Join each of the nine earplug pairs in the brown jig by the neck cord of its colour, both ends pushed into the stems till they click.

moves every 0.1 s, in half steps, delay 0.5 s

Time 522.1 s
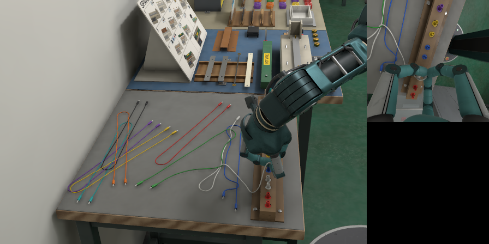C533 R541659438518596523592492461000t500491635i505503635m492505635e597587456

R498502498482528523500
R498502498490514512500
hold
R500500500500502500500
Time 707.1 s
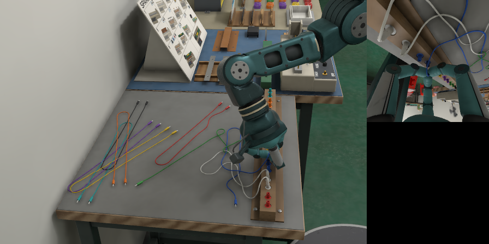C533 R543663452528591529471479593000t500492635i508505635m493504635e583589470

R502502498469538546500t500513489i481489482m517490483
R502502498473532535500
R500502498480524526500i481489483
R498502500488512516500t500512491i483489485m515491486
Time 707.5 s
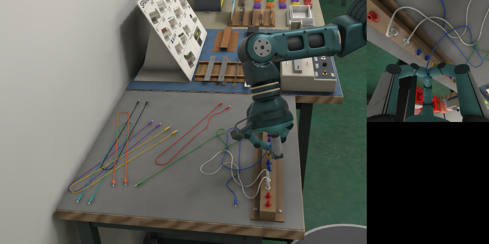C533 R543659452510598515493485599000t500492635i508505635m493504635e597592475

Rt500510492i485490487m514492488
R500500500t500509493i487491489m512494490
Ri487491489
Ri487491489
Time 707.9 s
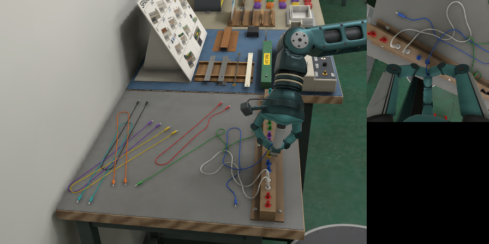C533 R543659451482598496520508598000t500492635i508505635m493504635e620592479

R500502498501500496500
R491506495503500483500
R485508492506500475500
R487514494507500479500i486490488m513493489
R493520497504500489500i487491489m512494490
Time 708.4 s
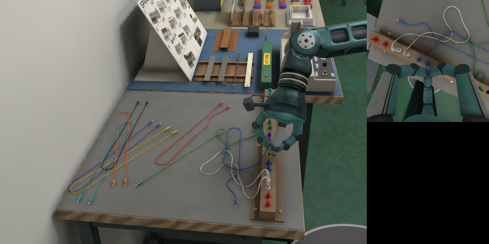C533 R543659451477597493523512597000t500492635i508505635m493504635e624591479

R498518500i487491489
R502512500i487491489
R502506502i487491489m512494490
R502504502i487491489m512494490
